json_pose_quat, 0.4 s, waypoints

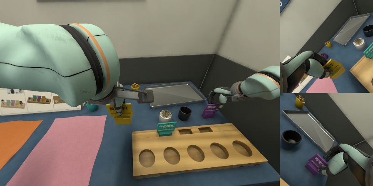R 614 -305 83, 0 0 -100, 99 14 0, 27, tips 13 20 104, 17 59 105, 4 59 105. L 466 79 193, 0 0 -100, -99 -12 0, 0, tips 13 -32 105, 19 -43 104, 4 -44 104. Base. Camera 265 5 411, 79 6 -61, 6 -100 -2
{"right": {"position": [0.614, -0.305, 0.083], "rotation": [0.001, 0.655, 0.755, 0.002], "gripper": 0.027, "thumb": [0.013, 0.020, 0.104], "index": [0.017, 0.059, 0.105], "middle": [0.004, 0.059, 0.105]}, "left": {"position": [0.466, 0.079, 0.193], "rotation": [0.001, 0.748, -0.663, 0.000], "gripper": 0.000, "thumb": [0.013, -0.032, 0.105], "index": [0.019, -0.043, 0.104], "middle": [0.004, -0.044, 0.104]}, "base": [0.000, 0.000, 0.000]}

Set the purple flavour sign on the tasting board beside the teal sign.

{"right": {"position": [0.614, -0.305, 0.061], "rotation": [-0.003, 0.658, 0.753, -0.001], "gripper": 0.026, "index": [0.017, 0.058, 0.104], "middle": [0.004, 0.058, 0.105]}, "left": {"position": [0.466, 0.080, 0.193], "rotation": [0.002, 0.745, -0.667, -0.001], "thumb": [0.013, -0.046, 0.100], "index": [0.017, -0.035, 0.101], "middle": [0.004, -0.039, 0.102]}, "base": [0.001, -0.001, 0.000]}
